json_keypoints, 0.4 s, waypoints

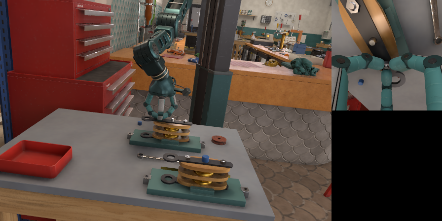R 289 445 939, 0 0 -100, 97 26 0, 11, tips 0 -14 137, 12 7 136, -12 7 137. Base. Camera 544 1287 1277, -29 -90 -33, -96 28 10
{"arm": {"points": [289.1, 445.4, 1058.8, 273.7, 441.1, 938.9, 303.5, 449.1, 938.7], "thumb": [0.0, -13.7, 136.9], "index": [12.1, 7.0, 136.3], "middle": [-11.8, 6.8, 136.9]}, "base": [0.0, 0.0, 0.000]}

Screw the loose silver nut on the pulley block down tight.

{"arm": {"points": [289.2, 444.4, 1057.9, 279.7, 447.4, 937.9, 298.9, 442.0, 937.9], "thumb": [0.0, -2.6, 128.5], "index": [-3.2, -1.7, 123.7], "middle": [2.9, -1.3, 124.1]}}
